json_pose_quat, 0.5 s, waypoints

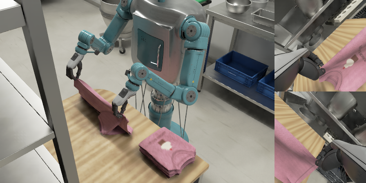R 492 -191 955, -1 0 -100, 100 0 -1, 0, tips 16 43 122, 19 58 125, 4 58 124. L 493 192 954, -1 0 -100, -100 0 1, 0, tips 17 -42 122, 22 -57 124, 4 -56 124. Base. Camera 1082 957 1848, -52 -58 -62, -74 67 0
{"right": {"position": [0.492, -0.191, 0.955], "rotation": [0.003, -0.706, -0.709, 0.001], "gripper": 0.000, "thumb": [0.016, 0.043, 0.122], "index": [0.019, 0.058, 0.125], "middle": [0.004, 0.058, 0.124]}, "left": {"position": [0.493, 0.192, 0.954], "rotation": [0.002, 0.708, -0.707, -0.005], "gripper": 0.000, "thumb": [0.017, -0.042, 0.122], "index": [0.022, -0.057, 0.124], "middle": [0.004, -0.056, 0.124]}, "base": [0.000, 0.000, 0.000]}

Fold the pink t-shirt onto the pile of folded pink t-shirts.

{"right": {"position": [0.458, -0.191, 0.970], "rotation": [0.005, -0.706, -0.709, 0.002], "thumb": [0.018, 0.063, 0.113], "index": [0.020, 0.042, 0.118], "middle": [0.004, 0.052, 0.121]}, "left": {"position": [0.458, 0.192, 0.970], "rotation": [0.003, 0.708, -0.707, -0.006], "thumb": [0.018, -0.061, 0.113], "index": [0.020, -0.043, 0.118], "middle": [0.004, -0.051, 0.121]}}
